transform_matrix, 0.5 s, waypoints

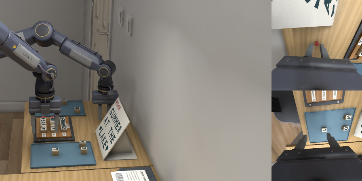R 436 -112 111, 0 0 -100, 98 17 0, 70. L 652 175 38, 0 0 -100, -99 -17 0, 25. Base. Camera 644 -1494 796, 8 93 -35, 100 -6 8
right matrix: -0.173 0.985 -0.002 0.436 0.985 0.173 0.000 -0.112 0.000 -0.002 -1.000 0.111; gripper: 0.070
left matrix: 0.172 -0.985 -0.002 0.652 -0.985 -0.172 0.000 0.175 -0.001 0.002 -1.000 0.038; gripper: 0.025
base: 0.000 0.000 0.000

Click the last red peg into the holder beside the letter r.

right matrix: -0.173 0.985 0.001 0.436 0.985 0.173 -0.001 -0.111 -0.002 0.001 -1.000 0.111
left matrix: 0.177 -0.984 0.000 0.652 -0.984 -0.177 0.001 0.176 -0.001 0.000 -1.000 0.023; gripper: 0.000
base: 0.001 0.000 0.000
